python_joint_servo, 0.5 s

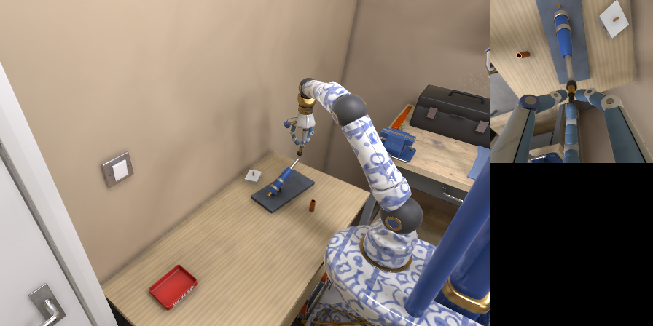R joints 10 40 -37 75 23 73 7, 514 -285 230, -1 0 -100, 58 -81 -1, 15, tips 0 -16 146, 14 8 147, -14 8 146. Torso joints 545. Base. Camera 67 807 977, 45 -66 -60, -82 -57 1
arm.servo_j([0.166, 0.692, -0.648, 1.316, 0.407, 1.276, 0.129])
arm.gripper.move(0.015)
arm.move_thumb(0.000, -0.016, 0.146)
arm.move_index(0.014, 0.008, 0.147)
arm.move_middle(-0.014, 0.008, 0.146)
torso.move(0.545)
base.move(0.000, 0.000, 0.000)

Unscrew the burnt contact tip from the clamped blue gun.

arm.servo_j([0.041, 0.765, -0.890, 1.325, 0.582, 1.324, 1.108])
arm.gripper.move(0.016)
arm.move_index(0.014, 0.007, 0.147)
arm.move_middle(-0.014, 0.007, 0.146)
